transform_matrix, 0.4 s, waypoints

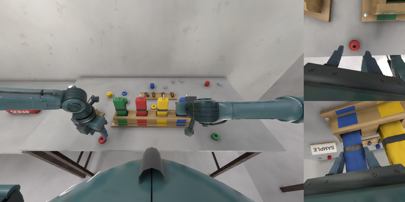R 456 -151 117, 71 -1 -71, 1 100 0, 49. L 349 233 59, 0 0 -100, -27 -96 0, 56. Base. Head 0 45. Camera 111 0 502, 71 0 -71, 0 -100 0
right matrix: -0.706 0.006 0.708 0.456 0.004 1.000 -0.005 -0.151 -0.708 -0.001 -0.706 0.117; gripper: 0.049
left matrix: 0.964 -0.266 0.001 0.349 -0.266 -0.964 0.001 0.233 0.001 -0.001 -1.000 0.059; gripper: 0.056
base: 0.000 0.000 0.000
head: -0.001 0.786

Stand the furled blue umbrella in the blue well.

right gripper: 0.065
left matrix: 0.964 -0.266 0.001 0.348 -0.266 -0.964 0.001 0.233 0.001 -0.001 -1.000 0.040
